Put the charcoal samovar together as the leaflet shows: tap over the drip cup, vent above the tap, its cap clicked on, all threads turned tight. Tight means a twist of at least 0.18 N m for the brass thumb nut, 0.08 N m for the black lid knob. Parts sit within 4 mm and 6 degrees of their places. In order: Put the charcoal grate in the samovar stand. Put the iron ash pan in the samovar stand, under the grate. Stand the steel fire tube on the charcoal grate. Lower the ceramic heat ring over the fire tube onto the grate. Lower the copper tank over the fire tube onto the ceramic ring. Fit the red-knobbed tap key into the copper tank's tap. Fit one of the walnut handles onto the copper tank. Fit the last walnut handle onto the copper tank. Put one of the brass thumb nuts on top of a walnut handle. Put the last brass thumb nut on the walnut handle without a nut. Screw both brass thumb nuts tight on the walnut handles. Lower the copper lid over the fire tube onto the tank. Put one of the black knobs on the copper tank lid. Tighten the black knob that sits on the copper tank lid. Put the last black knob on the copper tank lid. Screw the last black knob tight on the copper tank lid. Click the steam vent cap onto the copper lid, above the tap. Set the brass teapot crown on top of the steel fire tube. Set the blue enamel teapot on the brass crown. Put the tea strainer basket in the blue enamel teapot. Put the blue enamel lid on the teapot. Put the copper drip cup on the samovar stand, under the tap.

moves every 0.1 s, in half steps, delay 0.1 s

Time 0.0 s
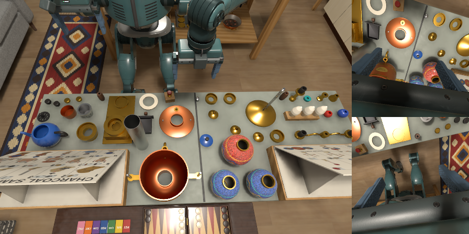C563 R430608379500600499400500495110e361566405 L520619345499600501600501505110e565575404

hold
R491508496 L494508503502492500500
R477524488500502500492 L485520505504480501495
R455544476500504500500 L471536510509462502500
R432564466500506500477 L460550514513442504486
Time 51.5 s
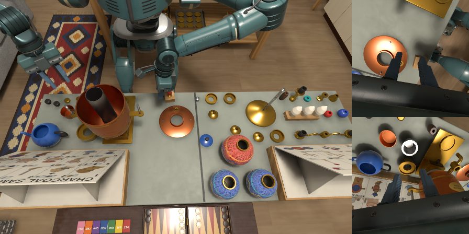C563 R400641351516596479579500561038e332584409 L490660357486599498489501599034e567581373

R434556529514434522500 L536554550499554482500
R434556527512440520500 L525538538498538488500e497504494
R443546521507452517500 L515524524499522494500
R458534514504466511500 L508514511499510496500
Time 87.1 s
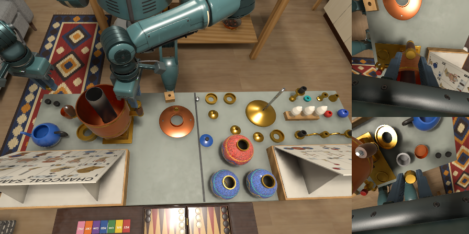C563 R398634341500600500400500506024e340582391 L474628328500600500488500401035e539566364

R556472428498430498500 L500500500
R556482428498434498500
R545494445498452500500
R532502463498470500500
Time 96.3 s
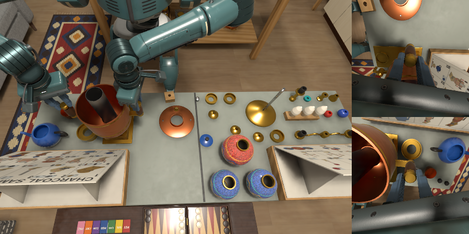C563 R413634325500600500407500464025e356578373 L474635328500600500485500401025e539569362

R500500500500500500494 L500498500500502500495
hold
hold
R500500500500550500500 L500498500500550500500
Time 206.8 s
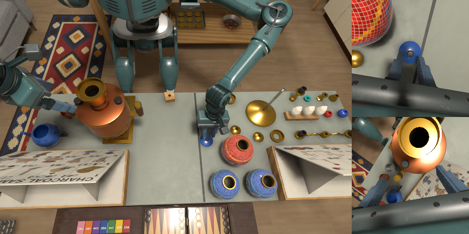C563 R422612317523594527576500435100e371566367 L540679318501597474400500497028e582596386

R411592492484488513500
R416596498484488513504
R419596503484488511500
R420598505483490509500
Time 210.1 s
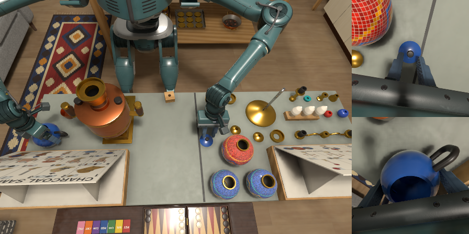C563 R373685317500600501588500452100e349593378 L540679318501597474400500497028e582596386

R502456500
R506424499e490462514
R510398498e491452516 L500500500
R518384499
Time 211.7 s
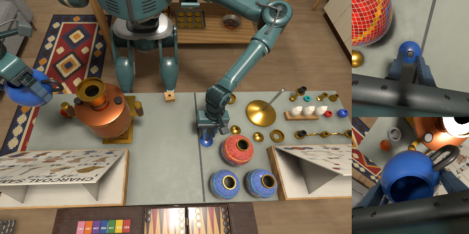C563 R411604321500600500588500452100e361559378 L540679318501597474400500497028e582596386

R612466522
R610486522500500502500
R602500523
R577506518
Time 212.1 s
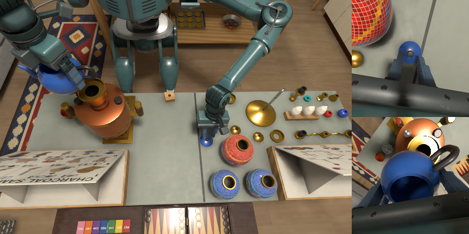C563 R435598326499600500588501452100e375552373 L540679318501597474400500497028e582596386

R551506513
R528504507
R515502505
hold
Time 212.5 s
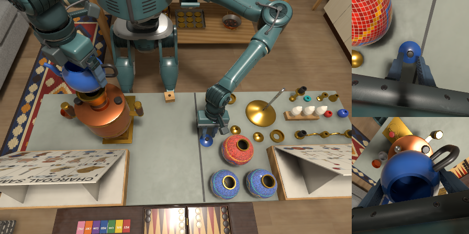C563 R445599328499600500588500452100e383551370 L540679318501597474400500497028e582597386

hold
hold
R500498500
R500498498
R492504491
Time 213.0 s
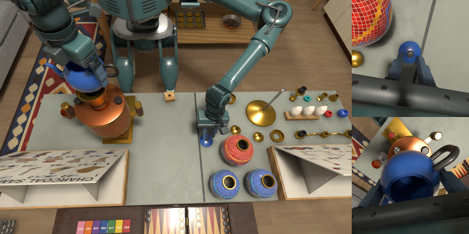C563 R445599328500600500588500452100e384551370 L540679318501597474400500497028e582597386

R485510485502500498500e492504500
R487518486
R495524493
R498522498
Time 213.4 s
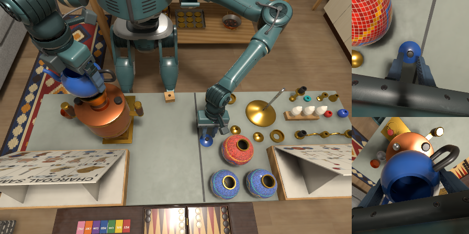C563 R443602326501600501588500452100e382552369 L540679318501597474400500497028e582596386

R500516500
R500510500
R500506500
hold
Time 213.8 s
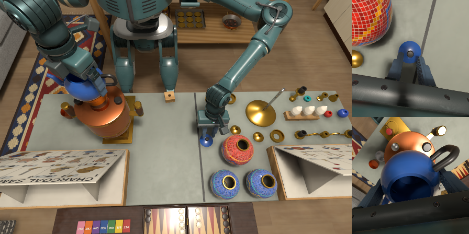C563 R443606326501600500588500452100e382553368 L540679318501597474400500497028e582596386

hold
R500502500500500500510
hold
hold
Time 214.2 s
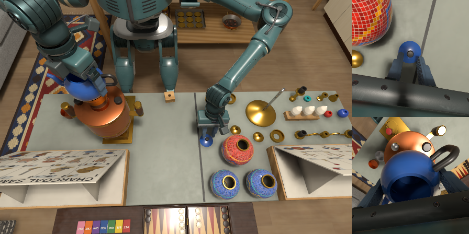C563 R443606326501600500588500452105e382553368 L540679318501597474400500497028e582596386

hold
hold
hold
R500490500
R500470502
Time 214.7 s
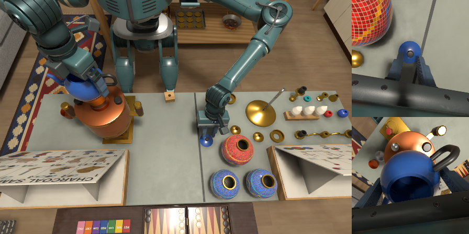C563 R443606326501600500588500452110e382553368 L540679318501597474400500497028e582596386

R500446502
R500430500
R493432503
R480450512500502500500
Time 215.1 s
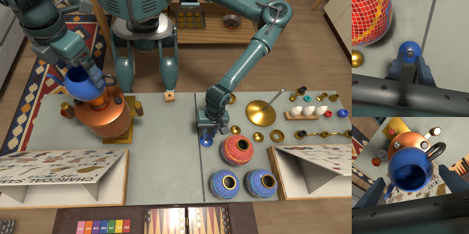C563 R443594326501600500588499452110e383550370 L540679318501597474400500497028e582596386

R454468527500506500500
R425478547500510500500
R410496560500512500490e411500556
R409524568502514502500
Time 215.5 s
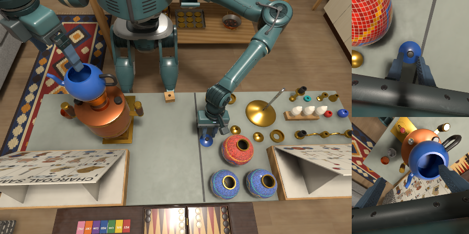C563 R431587334501600500585499448110e375548376 L540679318500597474400500497028e582596386

R420556564502516502484
R435584553500518500500
R451604542500518500492
R467616531502518502500
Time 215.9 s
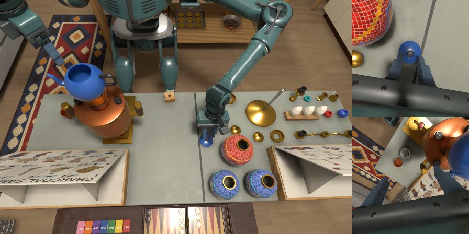C563 R415601347501600499578499437087e355554388 L540679318500597474400500497028e582597386

R477620519502518502492e469544506
R481622510500518500500e478540502
R485622505500518500497
R486622501500518500500
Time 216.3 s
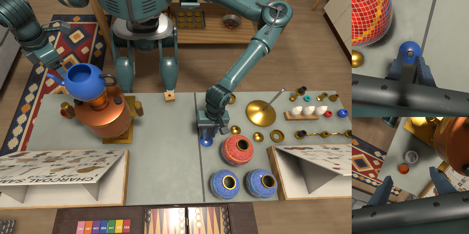C563 R410628350500600500569500427073e347564390 L540679318501597474400500497028e582597386

R489622494500518500500
R490620490500516500500e499556474
R490618488500514500500e501560473
R489612486500512500500e502564477
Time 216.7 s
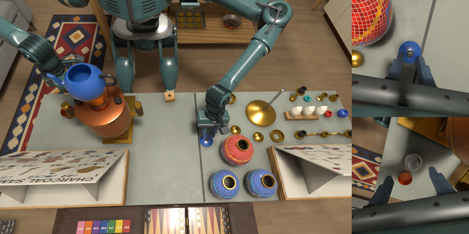C563 R407656349500600501558501419073e346575385 L540679318501597474400500497028e582597386

R493592487498510500500
R496562491498506500500
R499536494498504500500
R499520496
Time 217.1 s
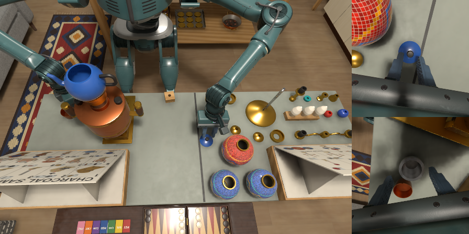C563 R405673347499600500553501415073e347586381 L540679318501597474400500497028e582597386

R500510498
hold
R500500500
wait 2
R500512498
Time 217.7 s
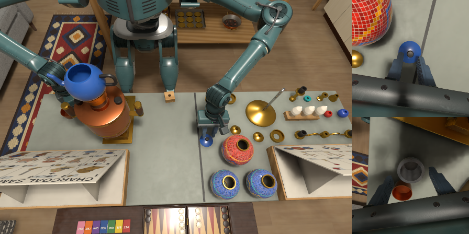C563 R405675346500600500553500415073e348587380 L540679318501597474400500497028e582597386

R500522498
R500524498
R500520500
R500514500
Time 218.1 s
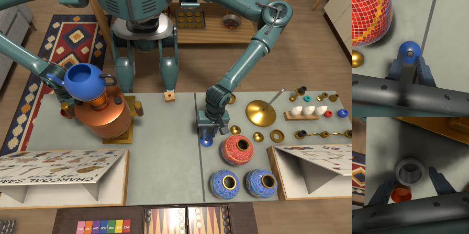C563 R405679346499600500553500415073e348589379 L540679318501597474400500497028e582597386

R500508498500500498460
R500502500500500498460
R500500500500500500460
R500500500500500500460
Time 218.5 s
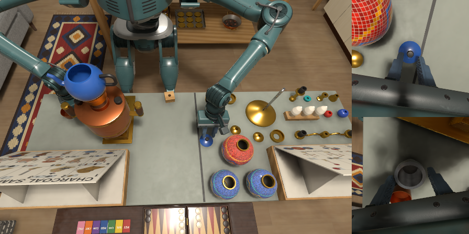C563 R405681346500600500553500415063e348590379 L540679318501597474400500497028e582597386

R500500500500500500490
R500500500500500500490
R500500500500500500490
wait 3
R500494500
R500478500
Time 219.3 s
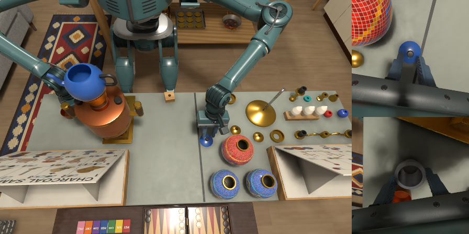C563 R405681346500600500553500415059e348590379 L540679318501597474400500497028e582597386

R502458502500502500500
R503430504500506502500
R505404507500510502500e488458521
R510390510502512500500e494452520
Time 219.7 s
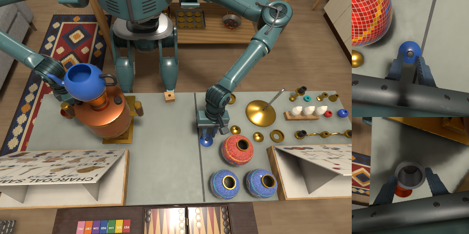C563 R406669346500600500550500413059e347587381 L540679318501597474400500497028e582597386

R514386510502514500500
R516386507502516500500
R518384507500516500500
R521384504500516502500
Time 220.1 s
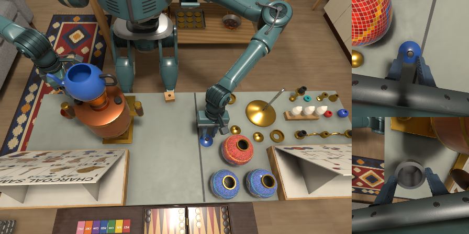C563 R409644348500600500540500408059e345577385 L540679318501597474400500497028e582597386

R523384502502518502500e520446500
R526386497502518500500e524444499
R528386495500518500500e528446497
R529386490500518502500e535446493
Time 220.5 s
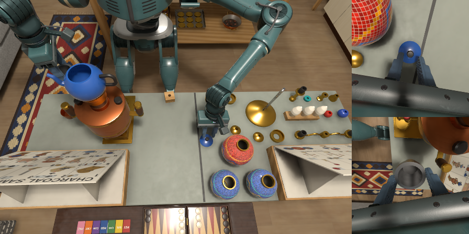C563 R414618348500600500527500404059e349566386 L540679318501597474400500497028e582597386

R532388488500518500500e541446492
R537390483500518500500e547446491
R543394478500516500500
R553406468500514500500
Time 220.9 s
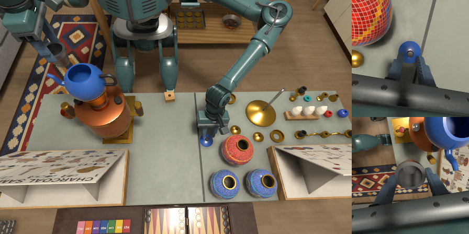C563 R422593345500600500514500401059e358554384 L540679318501597474400500497028e582596386

R562420454500514500500e586446480
R570448438498512500500e598452477
R569474432498508500500e594476470
R554494441
